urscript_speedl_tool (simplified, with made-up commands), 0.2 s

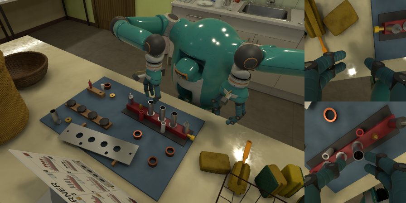R 13 527 610, -2 100 1, -41 -2 91, 32, tips 0 -25 145, 12 24 147, -12 23 146. L 272 493 474, 0 100 0, -70 0 72, 32, tips 0 25 145, 12 -24 147, -12 -24 147. Base. Camera 683, 2 67 74, 100 -2 0

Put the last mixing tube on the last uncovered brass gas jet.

right: speedl(in_tool([0.000, 0.000, 0.000, 0.00, 0.00, 0.00]), a=5)
right: rq_move(191)
right: set_thumb([0.000, 0.000, 0.000])
right: set_index([0.000, 0.000, 0.000])
right: set_middle([0.000, 0.000, 0.000])
left: speedl(in_tool([0.000, 0.000, 0.000, 0.00, 0.00, 0.00]), a=5)
left: rq_move(190)
left: set_thumb([0.000, 0.000, 0.000])
left: set_index([0.000, 0.000, 0.000])
left: set_middle([0.000, 0.000, 0.000])
set_base([0.010, -0.034, 0.30])
